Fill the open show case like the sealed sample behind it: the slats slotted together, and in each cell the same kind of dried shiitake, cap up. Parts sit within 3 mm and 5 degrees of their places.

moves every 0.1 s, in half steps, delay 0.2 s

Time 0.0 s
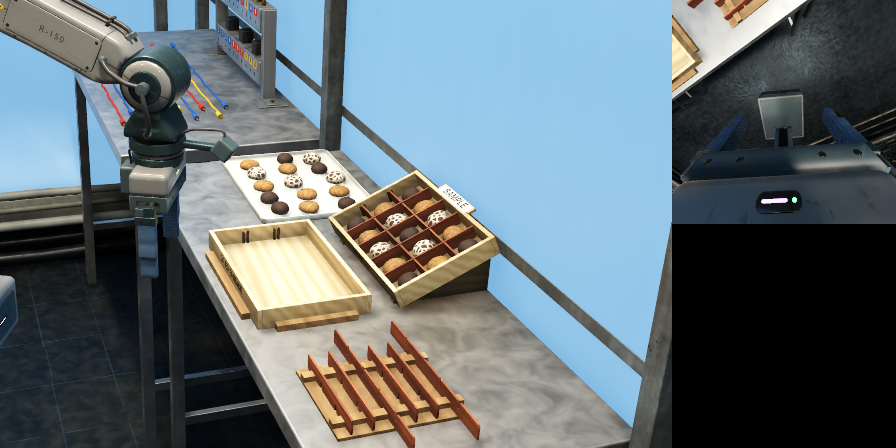C523 R453640561499600500494500400110e371554576

hold
B500500503
B500500511
B500500522
B500500534
R500500503 B500500544
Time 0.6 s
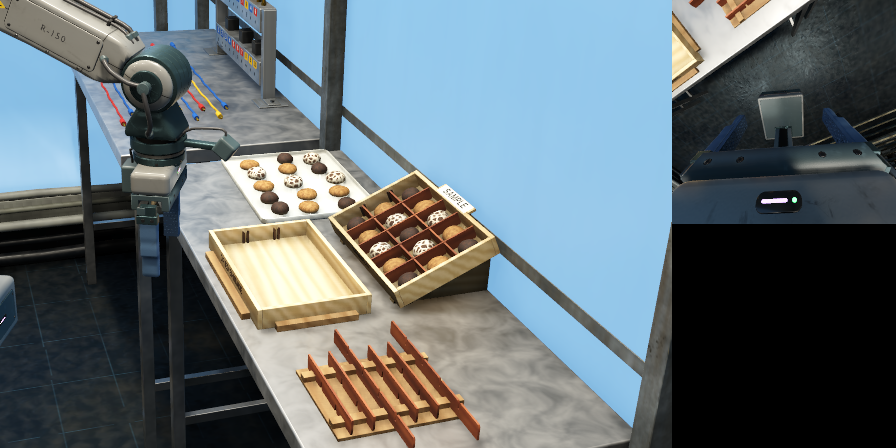C523 R453640563499600500496500400110e371554577

B500500554
B500500562
B500500568
B500500574
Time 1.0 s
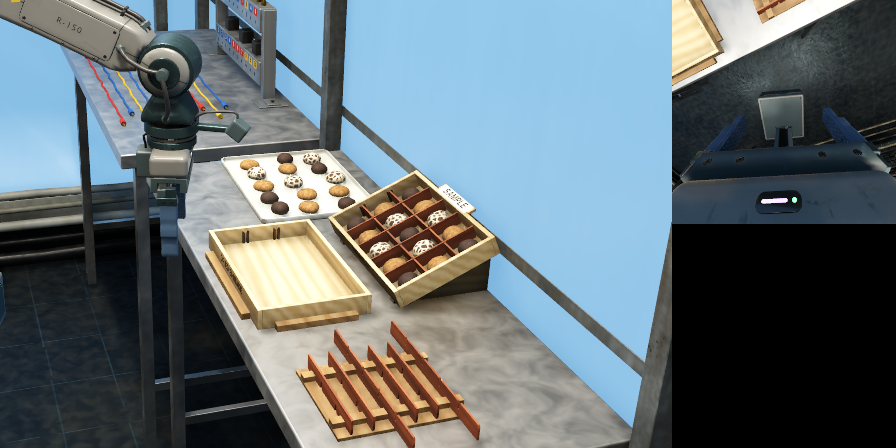C523 R455640579499600500509500400110e371554581

B500500578
R499500501 B500500582
B500500583
B500500583
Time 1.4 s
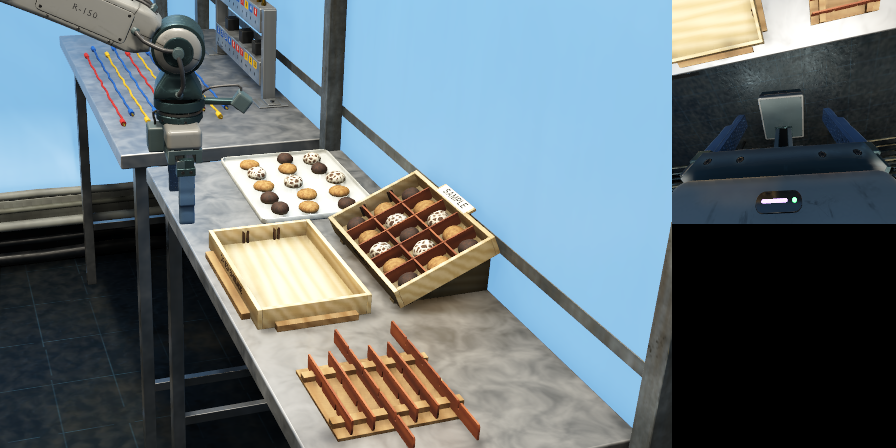C523 R453640605499600500530500405110e371554589

B500500581
B500500578
B500500573
B500500567
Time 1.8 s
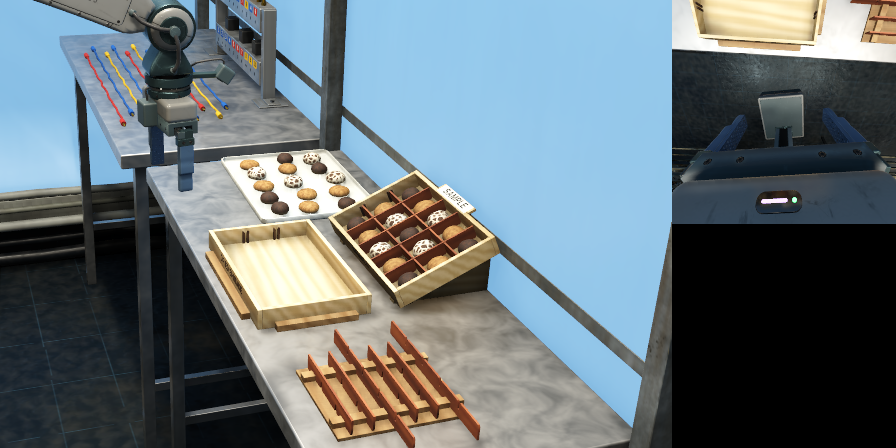C523 R444640632499600500552500415110e368554597

B500500559
R501500499 B500500550
B500500540
B500500530
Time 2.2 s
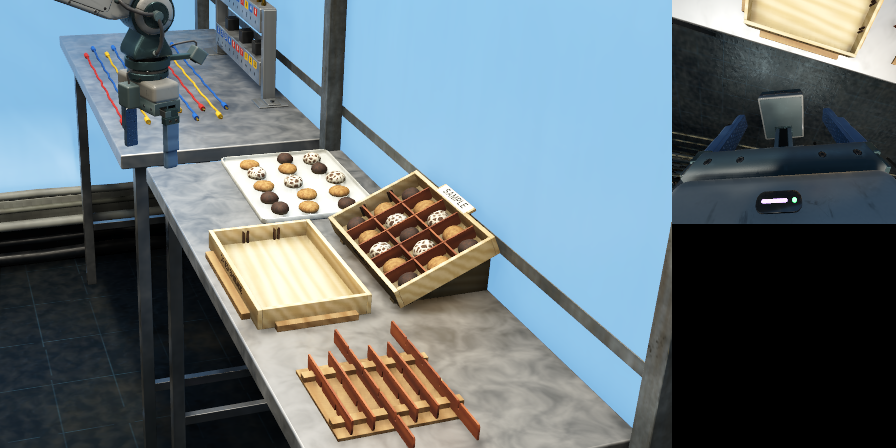C523 R432640652499600500567500426110e365554603

R501500499 B500500519
B500500509
R501500499 B505500504
B514500508
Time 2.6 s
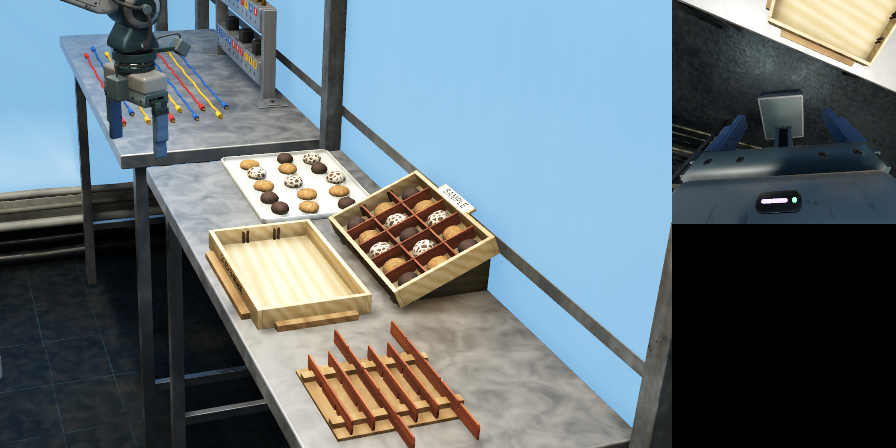C523 R427640659499600500573500432110e363554606

B526500515
B536501523
B546501529
B554502534
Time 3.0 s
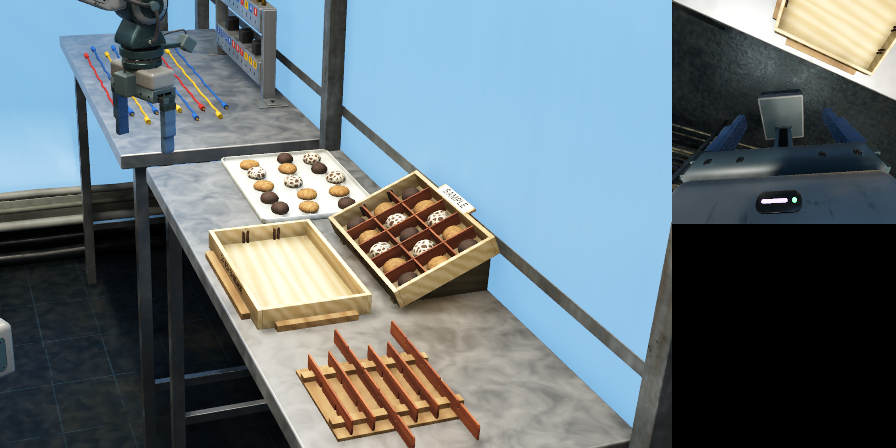C523 R429640667499600500575500434110e366554610

B561502537
R500500503 B565503541
B568503541
B569503542
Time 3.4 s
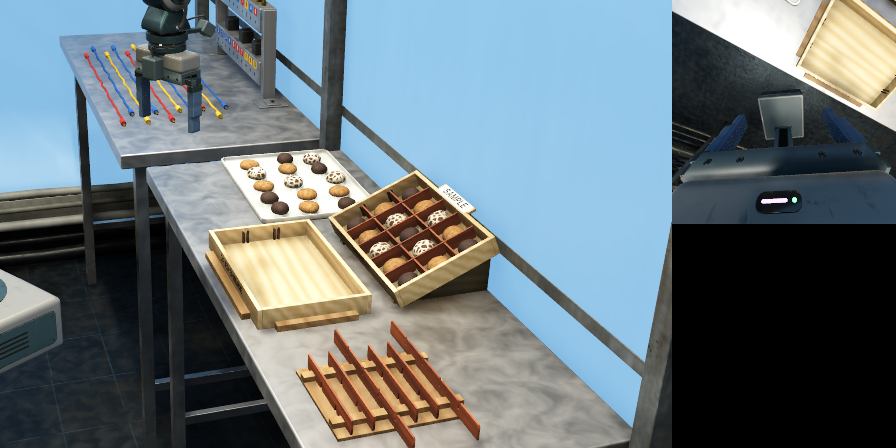C523 R436640694499600500581500442110e377554630

B568503540
B565503540
B561502537
B555502532
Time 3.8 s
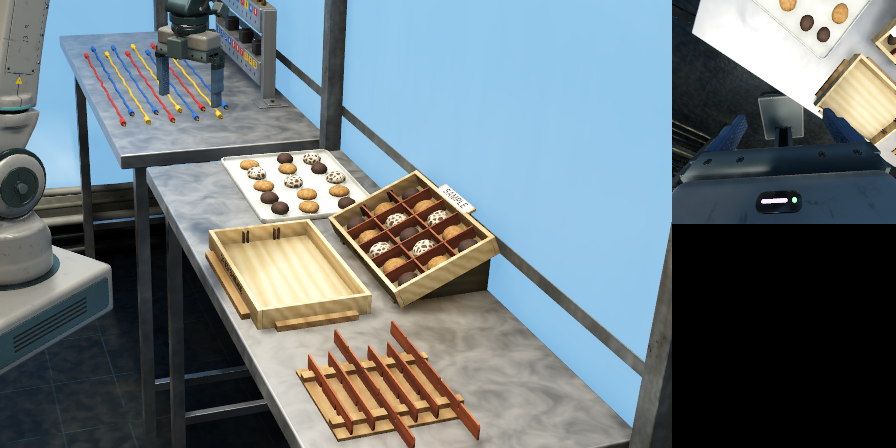C523 R439640728499600499588500452110e389554657

B547501528
B537501523
R500498497 B527501516
B516501510
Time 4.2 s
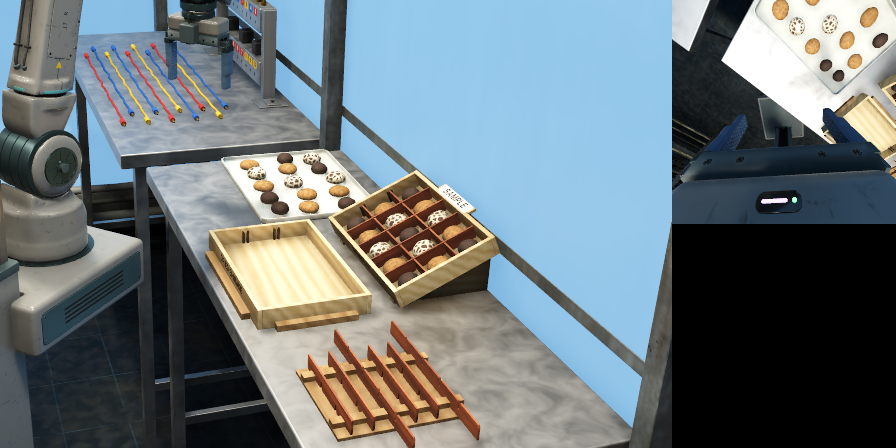C523 R439640754499600499592500461110e397554680

B506500501
B500500489
B499500475
R503500500 B500500458
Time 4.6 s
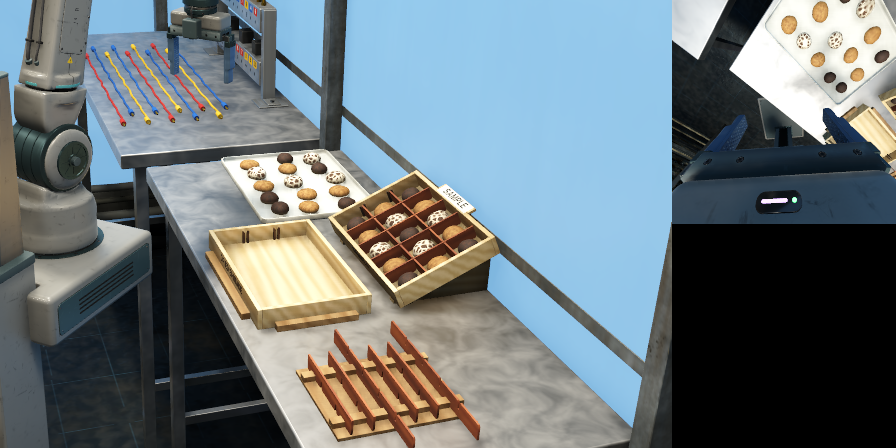C523 R439640761500600499593500463110e399554688

R504502498 B501500445
B500500434
B500500428
B500500425
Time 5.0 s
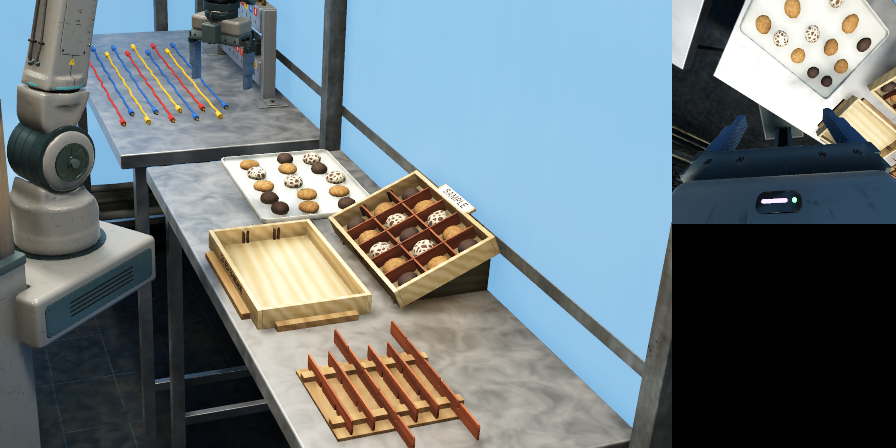C523 R453640752499600499587500451110e402554686

B500500427
B500500433
B500500442
B500501454
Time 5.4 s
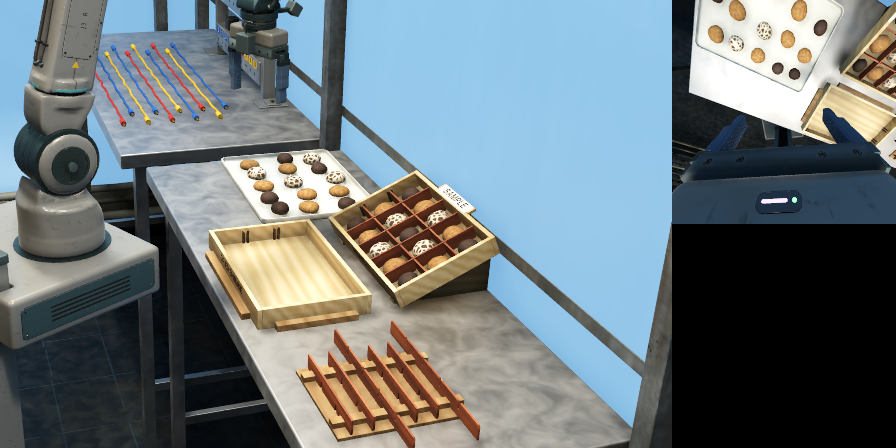C523 R471640735499600500575500434110e408554680

B500501469
B501501486
R497500503
R499500504
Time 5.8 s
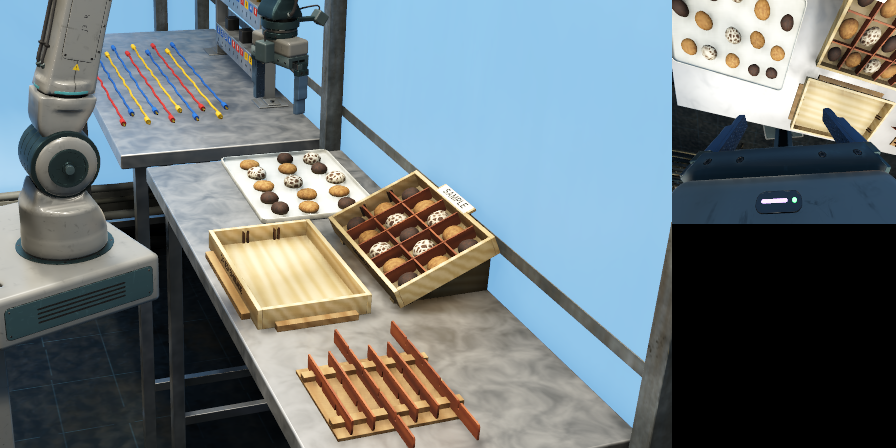C523 R480640723499600500566500425110e411554676

hold
hold
hold
R508510473500510500460 B500500500
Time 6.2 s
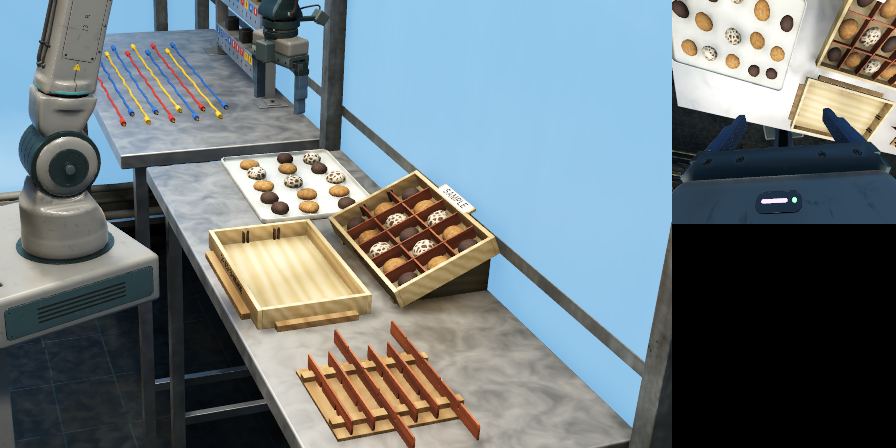C523 R480640724499600500566500425110e411554677

R518520444501522499460
R525526418501532499460
R527530406500538500460
R530534401500540500460
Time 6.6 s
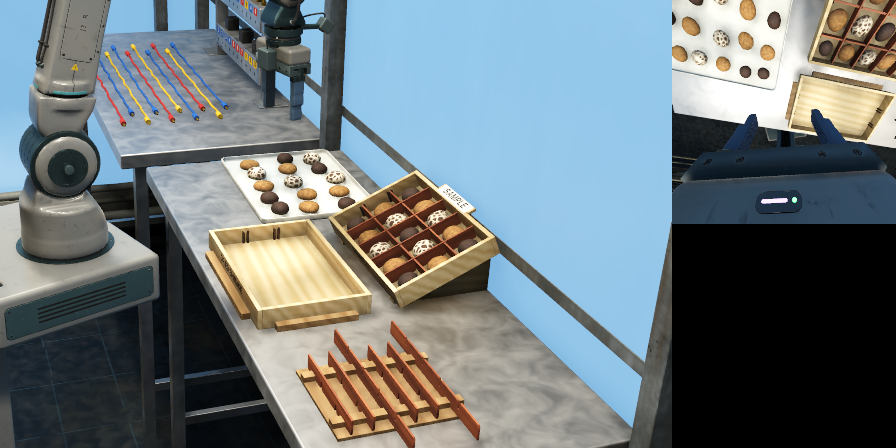C523 R483643716500600500558500419070e411554675

R530536398500540500485
R530536398500538500500
R530534398499538499500
R531534399499540499500
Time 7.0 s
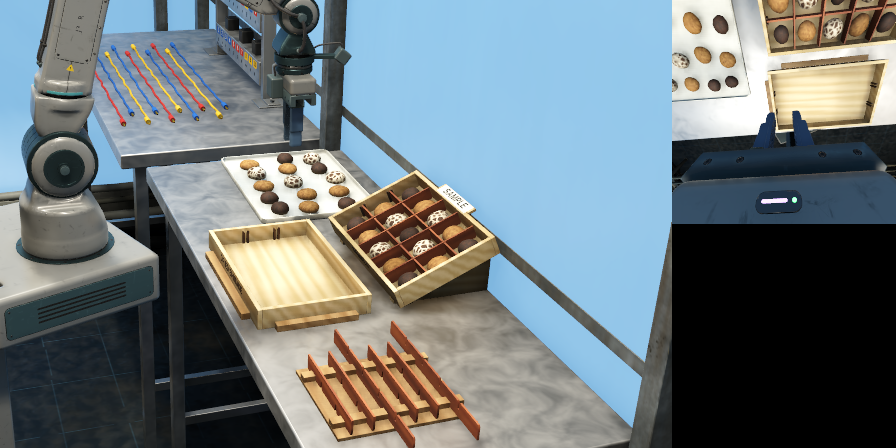C523 R489650695500600501533501405024e412554672

R530534398500540500500
R530536398500540500500
R530534398500540500500
R530534398500540500500
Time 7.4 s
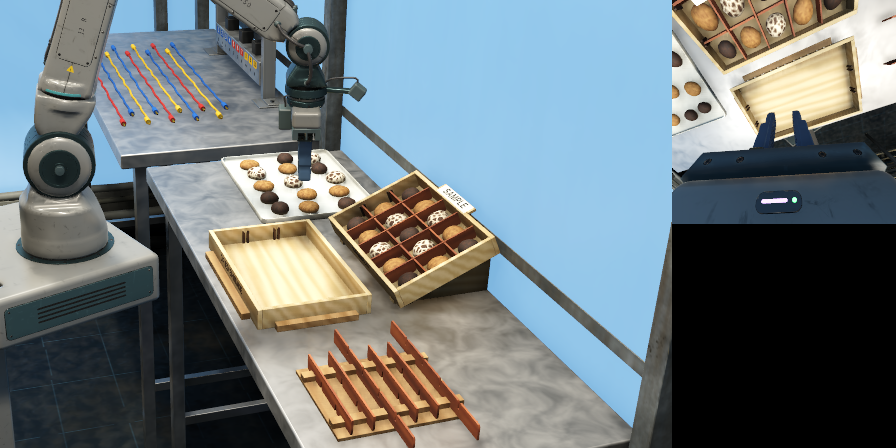C523 R495657674500600501504501400024e417555670

R531534399499540499500
R531534399499538499500
R528534399500538500500
R530534398500540500500
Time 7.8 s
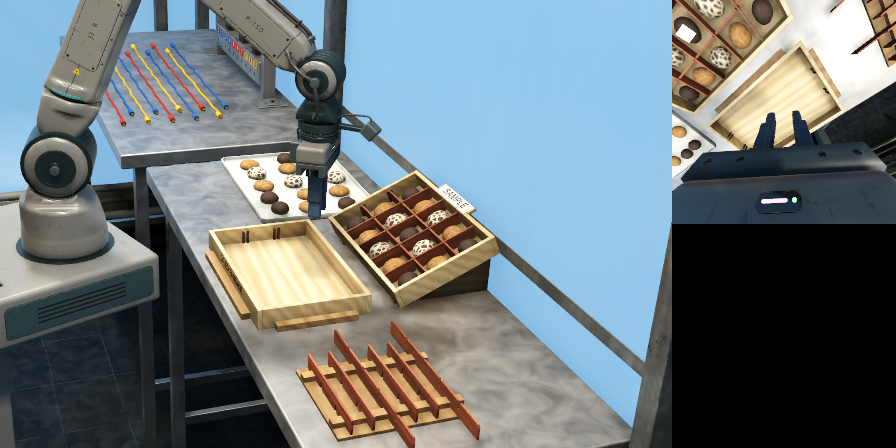C523 R502665653500600500475500403024e427558668

R531534399499540499500
R531534399499540499500
R530534398500540500500
R530536398500540500500
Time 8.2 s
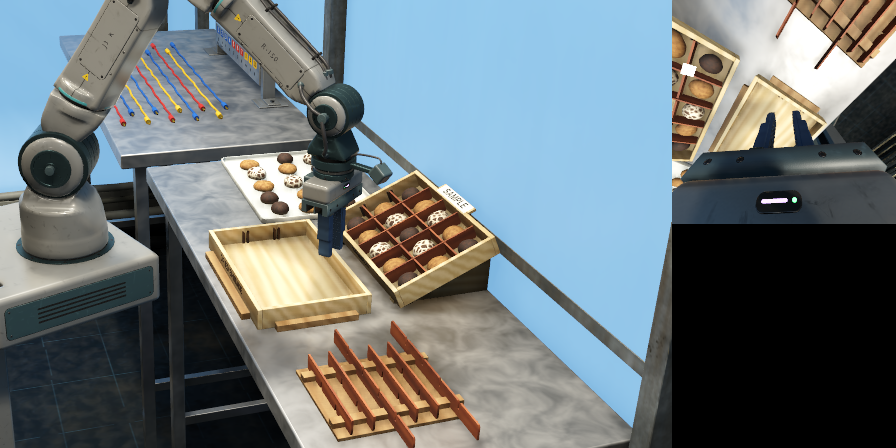C523 R508672631500600500449500414024e439564663

R528536399499538499500
R528534399499538499500
R528534399500540500500
R530534398500540500500
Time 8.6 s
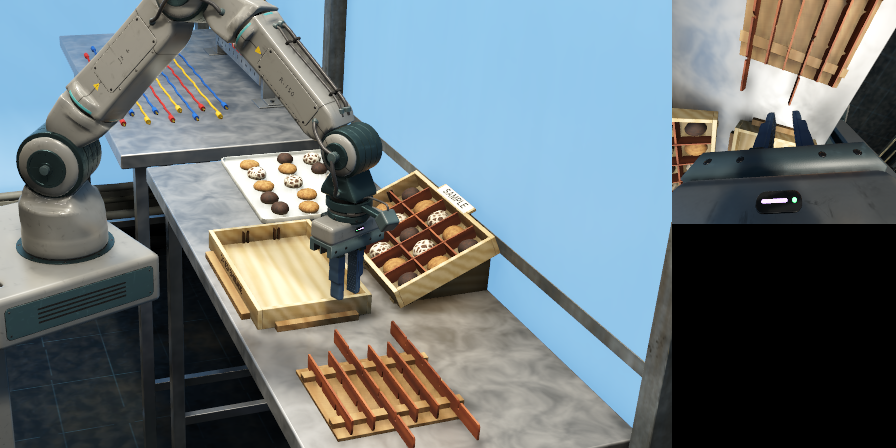C523 R514679610500600500426500432024e452573655

R529534405500538500500
R524528419499532499500
R516520440499524499500
R510510468
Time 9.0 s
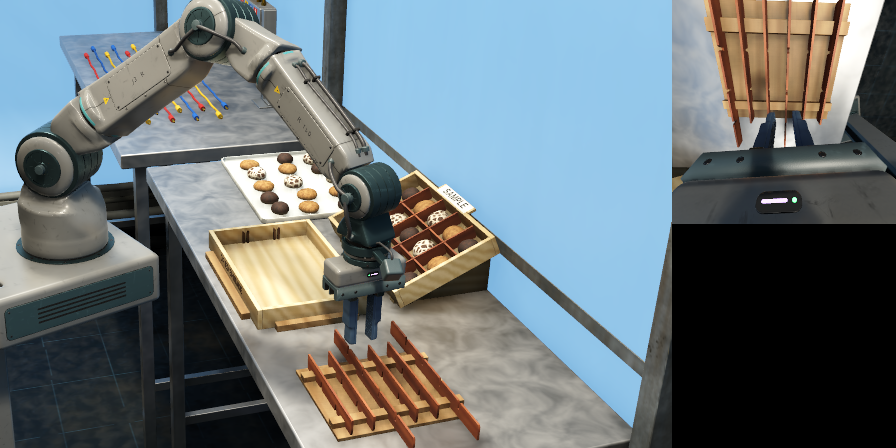C523 R520687589499600500410500456024e463586644

hold
hold
hold
hold
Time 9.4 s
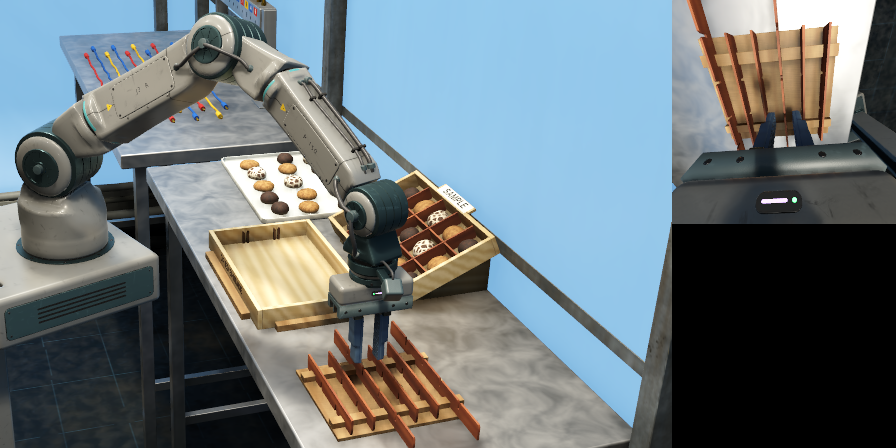C523 R522689583500600500407500463024e466592639

hold
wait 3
R506508481500502500500
R511520467
R510536468
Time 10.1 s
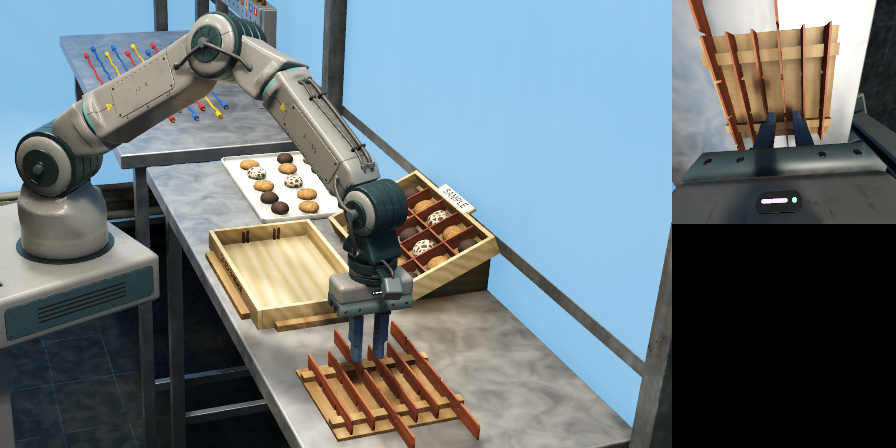C523 R522689583500600500407500463024e466591639

R506542484
R503532497
R501520499
hold
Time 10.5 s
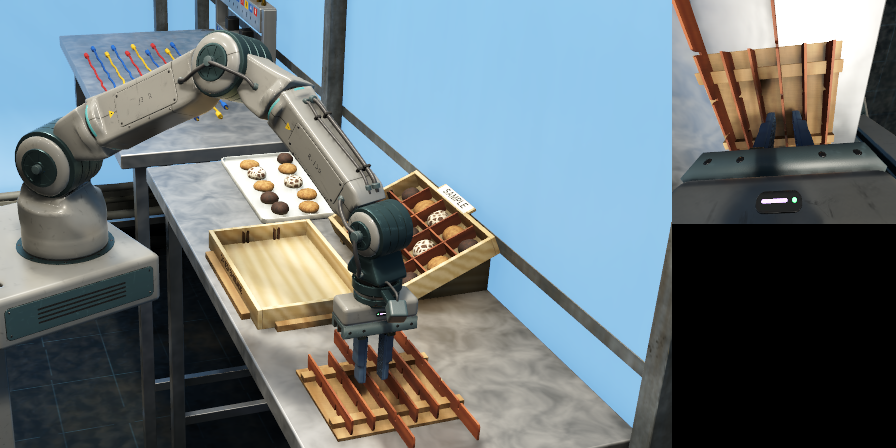C523 R524695578500600500407500464024e469598635

hold
R499500501500500500476
hold
hold
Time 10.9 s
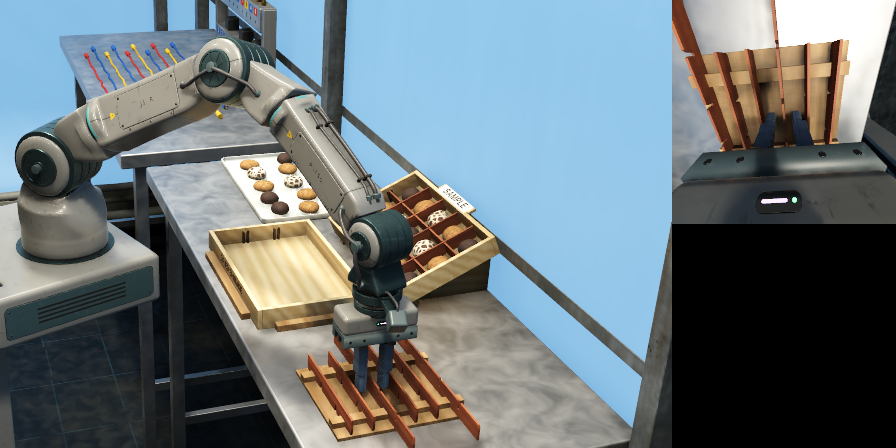C523 R524698578500600500407500464024e469599634

hold
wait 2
R499484499
R499466499
R500450500
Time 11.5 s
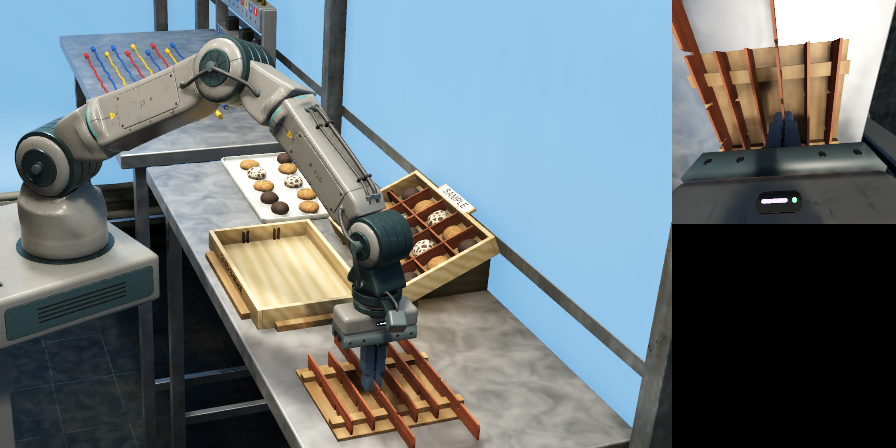C523 R524698578500600500407500464002e469599635

R499444504
R486446528
R470454554
R460470577
